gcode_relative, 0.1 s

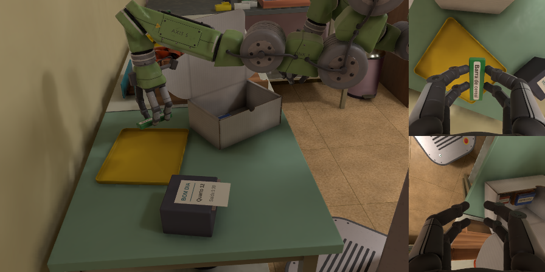R 315 2 142, 26 10 -96, 36 91 20, 25, tips 18 -20 146, 18 21 147, -18 21 147, -18 -21 146. L 522 400 135, -12 0 -99, -94 32 11, 25, tips 18 20 146, 18 -21 146, -18 -21 146, -18 20 146. Base. Camera -114 999 615, 53 -66 -54, -80 -60 -5

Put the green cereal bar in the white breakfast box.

T1 G91 G1 X-0.3 Y-0.4 Z0.1 A0.0 B0.0 C0.0 S24.7
T2 G91 G1 X-9.9 Y-21.7 Z0.9 A-0.2 B-0.9 C-0.2 S10.4
